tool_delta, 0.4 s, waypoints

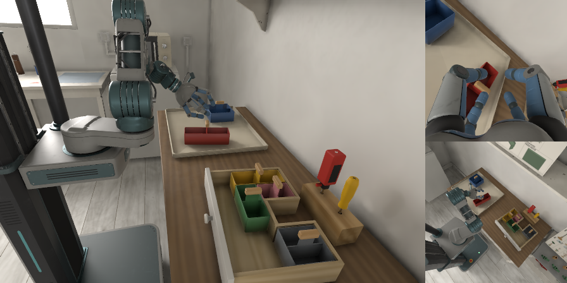R -10 389 982, 79 62 5, 7 0 -100, 57, tips 0 -38 158, 38 0 157, 0 38 158, -38 0 157. Base. Camera 562, 2 49 87, 100 -5 0

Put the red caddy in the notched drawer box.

R447498542501500500499t500500500i501500500m500500500r500500500 B500500500
